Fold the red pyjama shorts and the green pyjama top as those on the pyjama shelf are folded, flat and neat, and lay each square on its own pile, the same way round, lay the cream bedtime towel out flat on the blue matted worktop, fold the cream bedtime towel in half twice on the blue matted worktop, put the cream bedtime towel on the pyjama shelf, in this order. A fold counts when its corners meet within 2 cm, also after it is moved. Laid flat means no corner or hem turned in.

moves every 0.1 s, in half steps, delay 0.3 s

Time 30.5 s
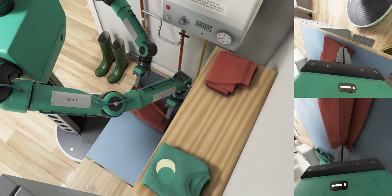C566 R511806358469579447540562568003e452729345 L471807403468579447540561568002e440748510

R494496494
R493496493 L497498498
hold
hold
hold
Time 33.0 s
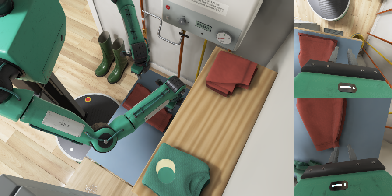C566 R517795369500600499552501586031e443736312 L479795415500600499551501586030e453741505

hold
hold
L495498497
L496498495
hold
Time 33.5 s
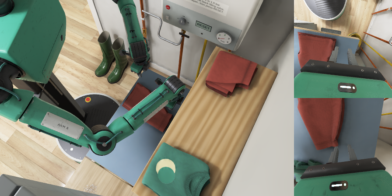C566 R518794369500600500551500586031e443736312 L479794416500600500551500586030e454741505

hold
hold
R491500492500486500500e504492490 L504496498500512500503
R486502484500470500503 L509494496500526500504
R487504480500464500500 L512494496500532500500e522482495
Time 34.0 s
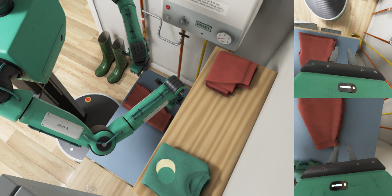C566 R517794369500600500551500586031e443736312 L479794415500600500551500586030e454741505

R486504481500464500500 L513492494500532500503e522480495
R486504481500464500500 L512492496500530500500
R487504483500462500504 L514492497500530500500
R487504483500464500500 L514494497500530500500
R489504484500464500500 L515494495500532500505
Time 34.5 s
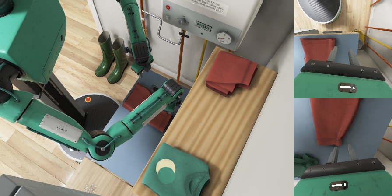C566 R515795365500600500523500597034e442734305 L482793414500600500572500569037e458737504

R491504485500464500500 L513494494500532500500
R489506484500464500504 L513494494500530500500
R489506484500464500500 L513494494500530500500
R490504486500464500500 L512494496500530500505
R492504486500464500500 L514494497500532500500
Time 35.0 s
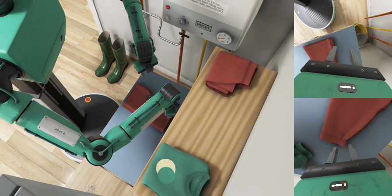C566 R513797361500600500492500600042e441734302 L486792413500600500588500548042e461734503

R492506486500466500503 L515494495500532500500
R492506486500466500500 L515494495500530500500
R491506487500464500500 L515494495500530500505
R492506486500464500500 L515496495500532500500
R492506486502466501503e503488488 L517494496500534500500
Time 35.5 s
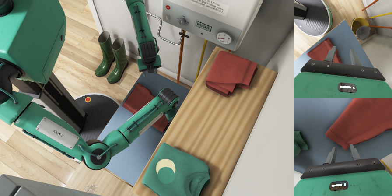C566 R511799357500600500460500592045e440732297 L490791412500600500598500521047e465731502

R494506484502468501500 L517494496500534500500
R495506485502468501500 L518494495500534500505
R497506486500468500500 L518494495500534500500
R497506486500468500500 L515496495500536500500
R498510489502468501500 L513496494500536500500
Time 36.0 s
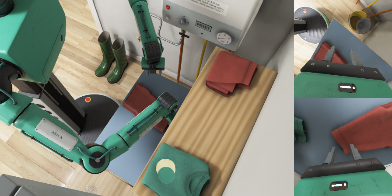C566 R509801353500600501433499574048e439730294 L495790411500600500600500490057e468728500

R497512493501470503503 L512496493500534500500
R497518498505482508500 L512498493500534500500
R497522501507494512500 L509498494500530500503
R497516501506500509500 L502498497500518500500
R497504501 L498498499
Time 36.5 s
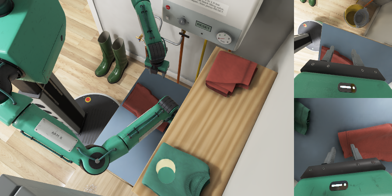C566 R509804351498600501415497552051e439729292 L500789410500600500591500459057e471725498

hold
L497498501500500500500
hold
hold
hold
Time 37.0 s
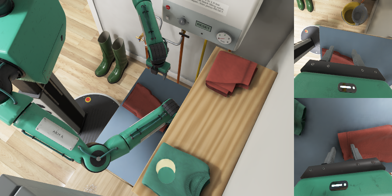C566 R509807351492600505415491552051e440731295 L501789409500600500586500448060e472724497

hold
R500498500 L499498502
hold
R499498502
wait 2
R498504499
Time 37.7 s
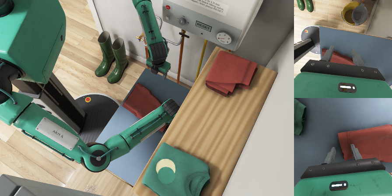C566 R510807351493600505415491552051e440731295 L501789409500600500586500448060e472724497

R497508501
R496510500
R496510500
R496512500
R497510501
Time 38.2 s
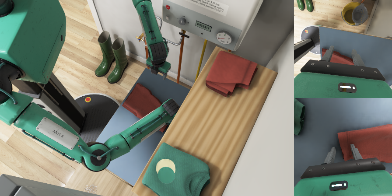C566 R510809351493600505415491552051e440731295 L501789409500600500586500448060e472724497

R497506501
hold
hold
R493504503500500500493
R491504504501500503487
R488504504
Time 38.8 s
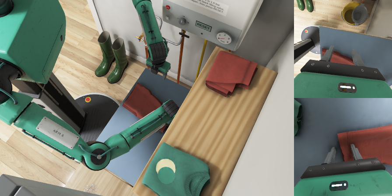C566 R510811351493600505415491552050e440732296 L501789409500600500586500448060e472724497

R489504502502500501494
R488504504502500504500
R489506502502500504492
R488506504
R488506504501500503493
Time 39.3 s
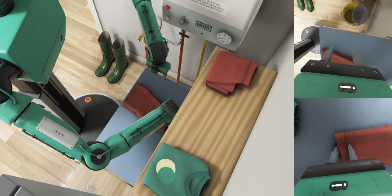C566 R508810352491599506415489552031e439732296 L501789409500600500586500448060e472724497

R488506504502500504500
R488508504502500504492
R488506504502500504500
R485508505502498504493
R485508505502500504500
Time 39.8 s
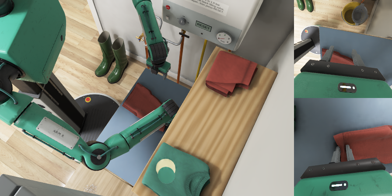C566 R507810353488599507415486551020e439733297 L501789409500600500586500448060e472724497

R488510504501500506494
R488510504503500507494
R488510504504500505495
hold
hold
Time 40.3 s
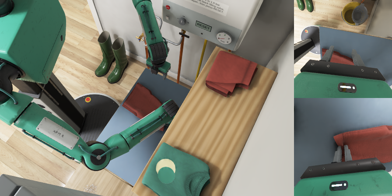C566 R506810353486599509416484551011e439733297 L501789409500600500586500448060e472724497

hold
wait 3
R485482505496500495500
R483454508491500487500e498482473
R483438508489500484500
R482436510489500484500
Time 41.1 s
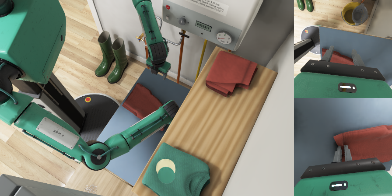C566 R506810354485598510416482551010e439733297 L501789409500600500586500448060e472724497

R474444514490500482500
R469448518489500481500
R461456525489498481500
R457462527489498481500
R458470525489500484500
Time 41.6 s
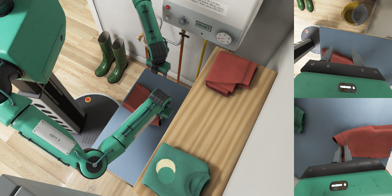C566 R500795357501600500415501552010e438728289 L501789409500600500586500448060e472724497

R459476524491500485500
R462482523492500486500
R462486523491500487500
R462490523491500487500e507502512
R462492523491500485500
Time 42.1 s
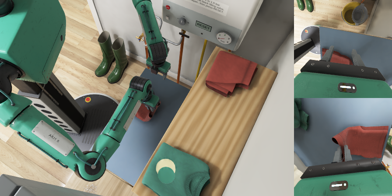C566 R490787363518598490416520550010e437728286 L501789409500600500586500448060e472724497

R463496521491500485500
R460500522491500487500
R462500523491500487500
R462502523491500485500
R463504521491500485500
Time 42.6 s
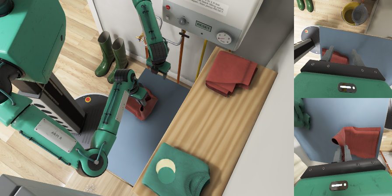C566 R480785369530594482420535548010e437729289 L501789409500600500586500448060e472724497

R463506521491500487500
R475504513495500492500
hold
hold
R499500497
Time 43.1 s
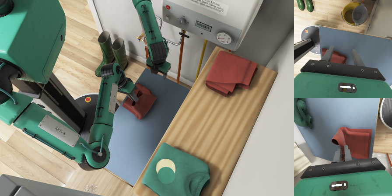C566 R471787375542587475425548545010e438735297 L501789409500600500586500448060e472724497

hold
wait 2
R496500500
hold
hold
R498498499
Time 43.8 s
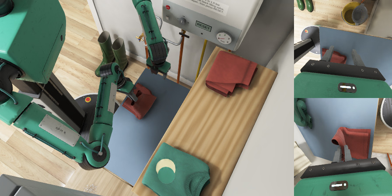C566 R471787375542588475425548545010e437735297 L501789409500600500586500448060e472724497

hold
R491500504498500496500
R479506510495500492500
R470512517495500492500
R467518519494500491500e501514524
R470520517495500490500
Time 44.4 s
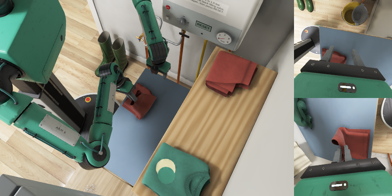C566 R469788376544586474426551544010e437736298 L501789409500600500586500448060e472724497

R474524514495500490500
R476528511495500492500
R479532510496500495500
R482538510498500496500
R483546508498500496500
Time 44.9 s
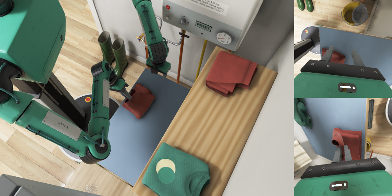C566 R463793380550581470431558542010e437740304 L501789409500600500586500448060e472724497

R488536504
R492518502
hold
hold
hold
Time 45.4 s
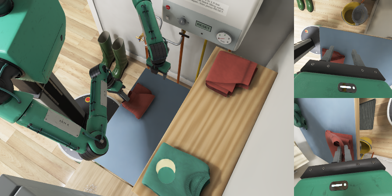C566 R459803382552579468432561541010e433745308 L501789409500600500586500448060e472724497

hold
R494500501
R492502502
R489502502
R489502502
R492502502
hold
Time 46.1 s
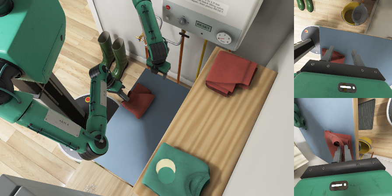C566 R459804382552579468432561541010e433746309 L501789409500600500586500448060e472724497

hold
hold
R496498500502500504510
R496496500506500509516
R497496501507500512500e504490486
R494498501509500513500
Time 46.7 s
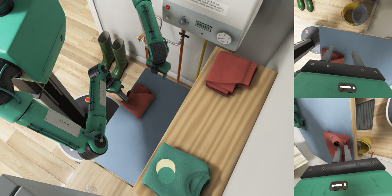C566 R457804383552579468432561541010e432747309 L501789409500600500586500448060e472724497

R491500504510500514500
R486500508509500515500
R479500510509500515500
R474502514511500516500
R471504515511500516500
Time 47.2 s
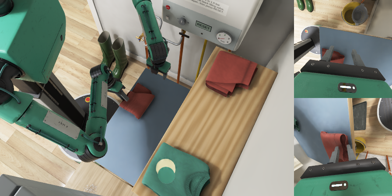C566 R456804384544586474426551545026e432746306 L501789409500600500586500448060e472724497

R471504515510500518500
R475502513510500518500
R481498507511500516504
R484490499513500517500
R485478490511500519505
